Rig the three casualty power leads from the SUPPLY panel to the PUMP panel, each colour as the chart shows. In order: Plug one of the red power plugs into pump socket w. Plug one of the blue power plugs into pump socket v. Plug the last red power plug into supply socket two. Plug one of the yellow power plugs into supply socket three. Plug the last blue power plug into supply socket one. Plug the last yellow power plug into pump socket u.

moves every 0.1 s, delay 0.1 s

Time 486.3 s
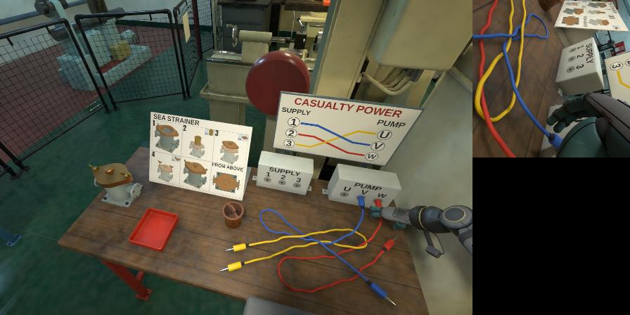C544 R624660344523593527424500565057t513505604i517574605m504574605e611595243

R514525471504519504500
R511525486503515503500
R506518497
hold
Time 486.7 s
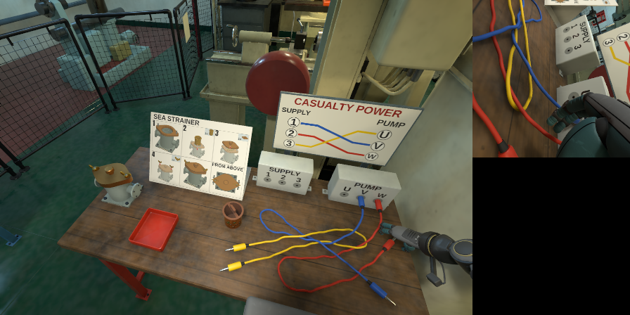C544 R628668335524593526440493580057t513505604i517574605m504574605e609597236

hold
hold
R500500501
hold
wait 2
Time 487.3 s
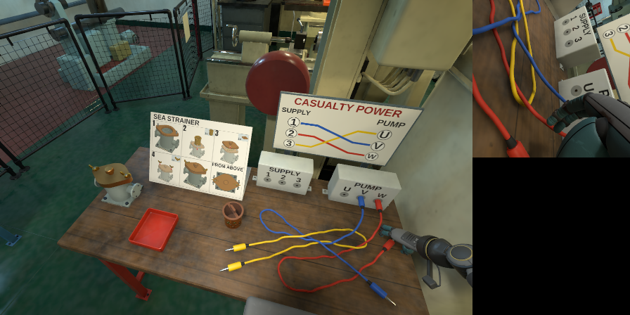C544 R629669335525593526441493581057t513505604i517574605m504574605e609597236

hold
R500499501
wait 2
R503509504t500507500i500495500m500495500
R505518506
R507526509m500495500
R507529509499500501500t499505500i500495500m500495500
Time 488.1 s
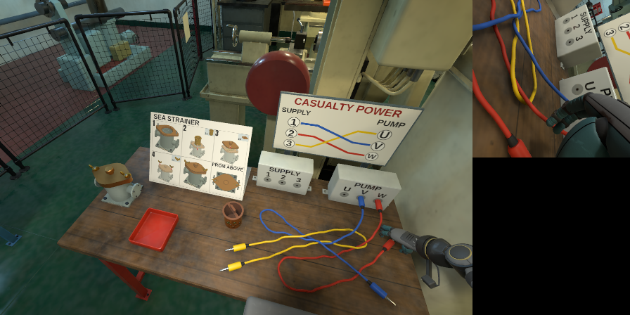C544 R630673336525593526441493581048t513510604i517570605m504570605e611600238

R506524508t499504500i500495500m500495500
R505518505t500504500i500495500m500495500
R502510503t500504500i500495500m500495500
Rt500504500i500495500m500495500
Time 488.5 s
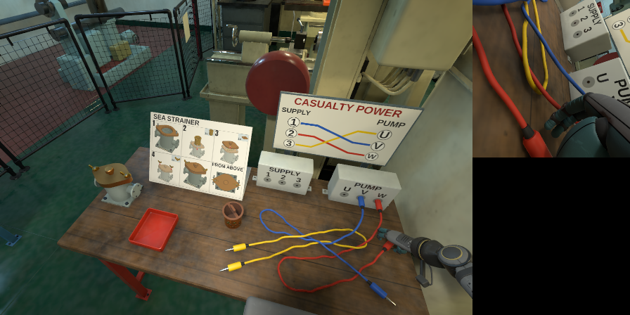C544 R632680339524594525441493581038t513514604i517565605m504564605e612605241

Ri500495500m500495500
Rt500503500i500495500m500495500
Rt500503500i500495500m500495500
Rt500503500i500495500m500495500
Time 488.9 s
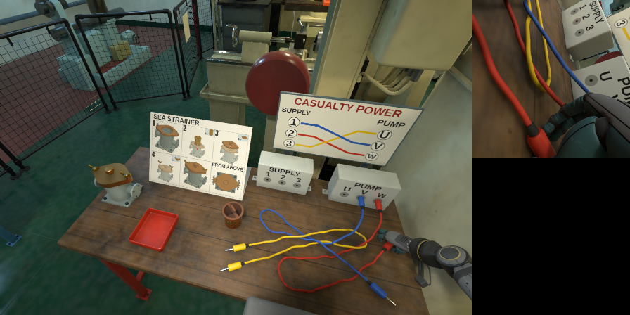C544 R632681339524594525442493581028t513518604i517559605m504558605e612605242

Rt500504500i500495500m500495500
Ri500495500m500495500
Rt500504500i500494500m500495500
Rt500504500i500494500m500495500
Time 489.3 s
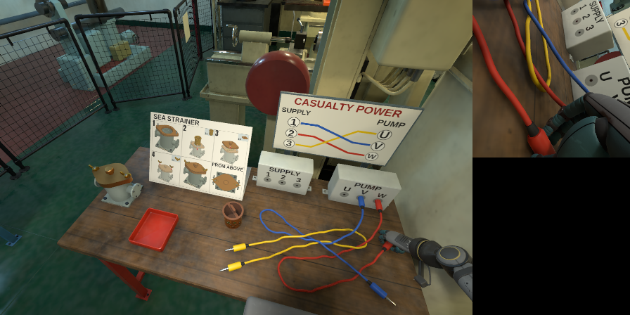C544 R632681339524594525442493581019t513521604i517553606m504552605e612605242

Rt500499500i500494500m500499500
Rt500504499i500497499m500499499
R500494500t501512497i500494497m500497498
R500484500t502520494i500490495m500494497e499494497
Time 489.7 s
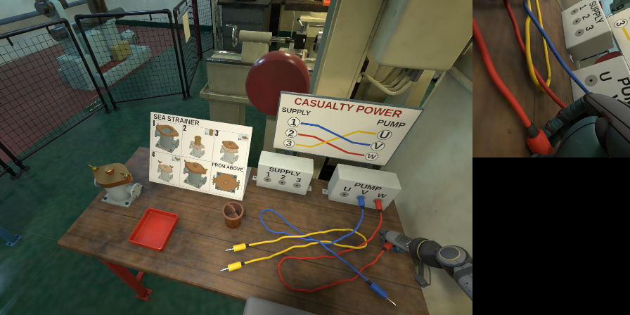C544 R632681339524594525442493581017t513520604i517549606m504551605e612605242

R495469503t502520494i500489495
R486457508500499500500i499488495m500493497
R471456516500498500500
R455466524500496500500t502519494i499489496
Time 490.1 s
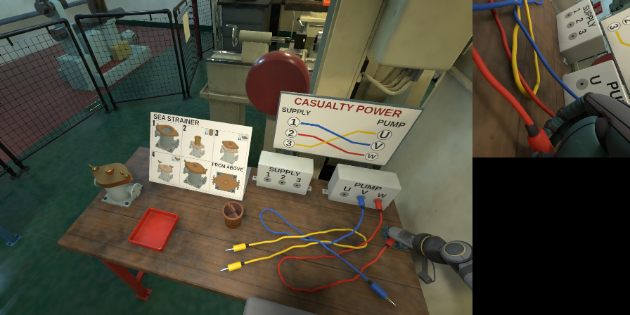C544 R629671340524594525441493581015t513523604i518549605m503550605e611597241

R444479530500494501500
R438490532500492502500
R436496532501491503500
R434499531501489503500
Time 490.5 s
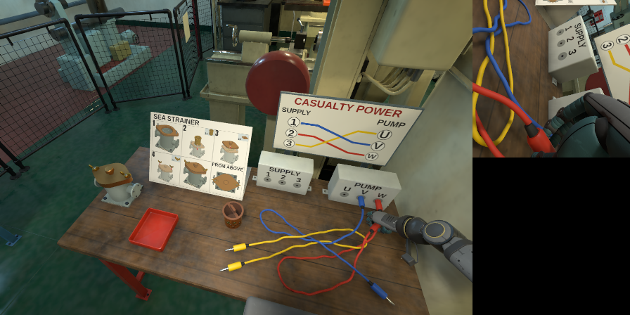C544 R614664348522594526437493577015t513523604i518549605m503550605e610590246

R433500530501487503500
R433501528501485502500
R432501525501484502500
R431501523501483502500
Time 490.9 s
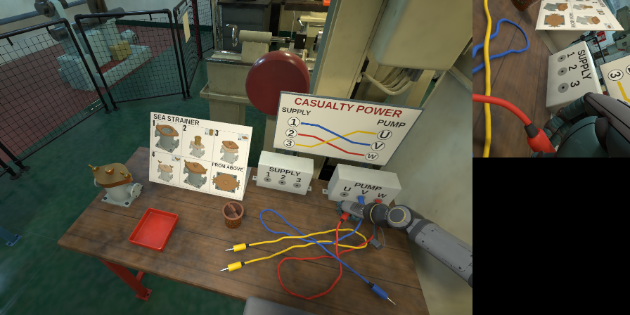C544 R590664359515594530426490566015t513523604i518549605m503550605e610588260

R430501520501482501500
R430501518500481501500e494508538
R430501517500480500500e491509541
R430502517500481500500e488510543
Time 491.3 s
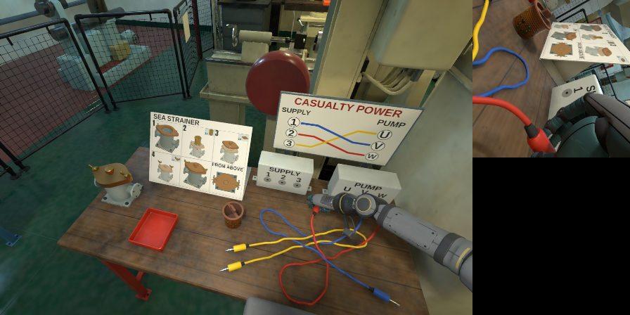C544 R567665366507594533414489549015t512523604i518549605m503550605e608590273

R436505523501481499500
R446510531502482499500
R463513534502486499500
R480513529501491500500
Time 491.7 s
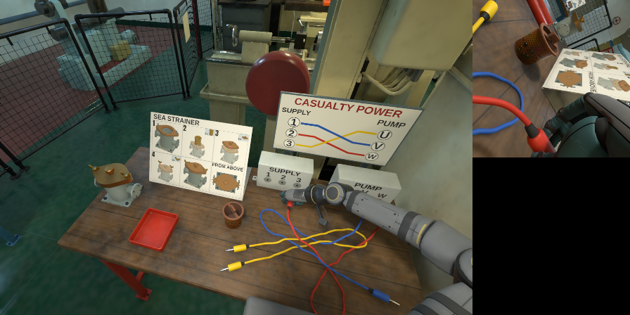C544 R547667374501594535405490530015t512523604i518549605m503550605e602597288

R493509519
R499505510
hold
hold
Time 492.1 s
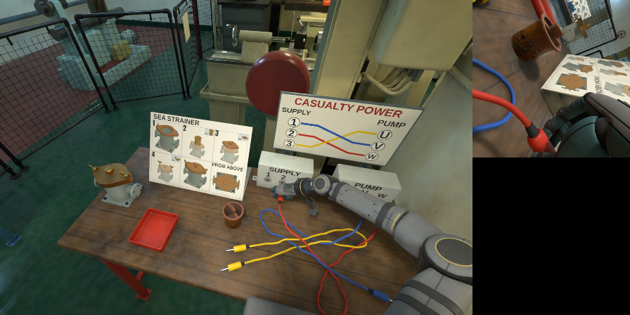C544 R543670380499594535404490524015t512523604i518549605m503550605e600602293

hold
hold
hold
R501499500
R501499499
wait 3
R502500506
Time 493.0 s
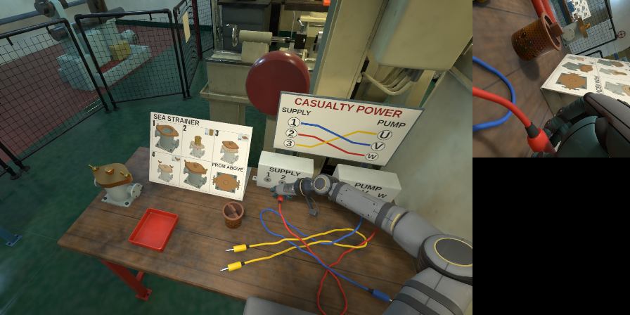C544 R544670380499594535404490525015t512523604i518549605m503550605e600601293

R504500511
R505500513
R505500512t503520494m501494499
R503500510
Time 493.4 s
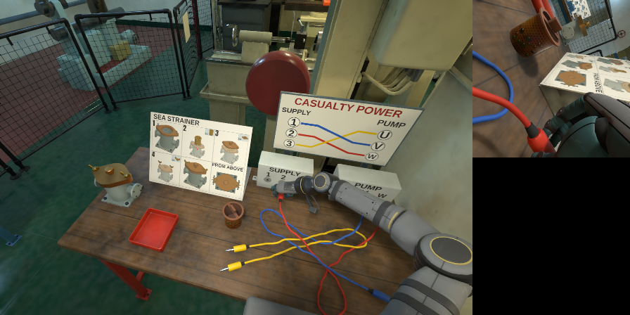C544 R545670383499594535404490525015t512523604i518549605m503550605e599603294

R502499509
R502499508
R501498507
R500499505
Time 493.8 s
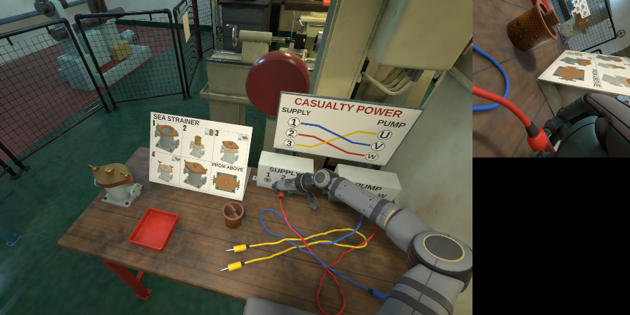C544 R546670386499594535404489525015t513523604i518549605m504551606e598605296

hold
hold
hold
R501499504t504524491i499485494m500492496
